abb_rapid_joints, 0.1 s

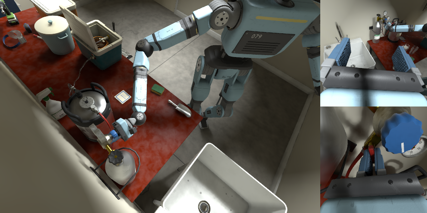R joints 10 63 -22 77 -37 -50 -119, 596 -820 347, 63 -77 0, -51 -42 76, 9. L joints 43 30 -26 125 -99 52 -16, 512 88 673, 30 -95 -7, -95 -29 -12, 94. Torso joints 497. Camera 838 -682 1075, -50 13 -86, 6 99 12
T_ROB_R: MoveAbsJ [10.1,62.6,-21.8,77.0,-37.4,-50.3,-119.5], vmax, fine, tool0;
T_ROB_R: g_MoveTo 8.8;
T_ROB_L: MoveAbsJ [42.8,29.8,-25.7,125.4,-99.1,52.5,-16.0], vmax, fine, tool0;
T_ROB_L: g_MoveTo 94.0;
Set_torso [497.2];

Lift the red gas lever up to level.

T_ROB_R: MoveAbsJ [11.1,64.3,-24.4,77.3,-36.2,-51.1,-127.4], vmax, fine, tool0;
T_ROB_R: g_MoveTo 0.0;
T_ROB_L: MoveAbsJ [42.8,29.8,-25.7,125.3,-99.1,52.5,-16.0], vmax, fine, tool0;
